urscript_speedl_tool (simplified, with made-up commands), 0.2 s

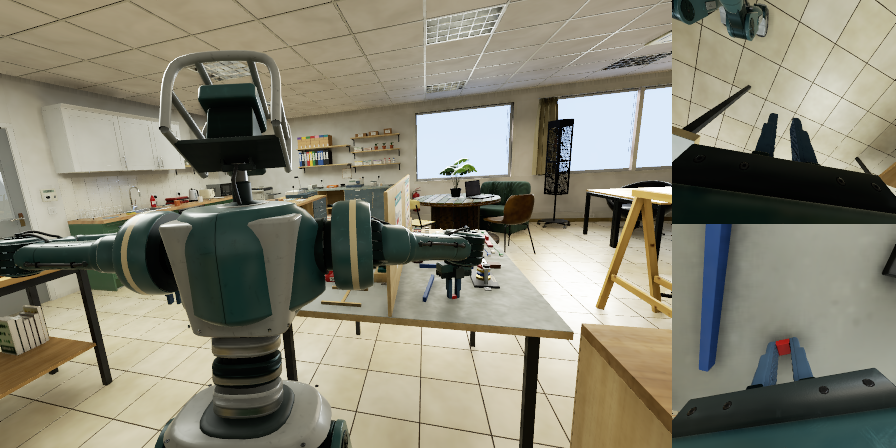R 394 478 1013, 0 100 0, 99 0 13, 18. L -541 380 890, 0 100 0, -100 0 7, 19. Base. Camera 492, -1 19 98, 100 7 0

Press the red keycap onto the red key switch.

right: speedl(in_tool([0.000, 0.000, 0.000, 0.00, 0.00, 0.00]), a=5)
right: rq_move(255)
left: speedl(in_tool([0.000, 0.000, 0.000, 0.00, 0.00, 0.00]), a=5)
left: rq_move(211)
set_base([0.000, 0.000, 0.00])
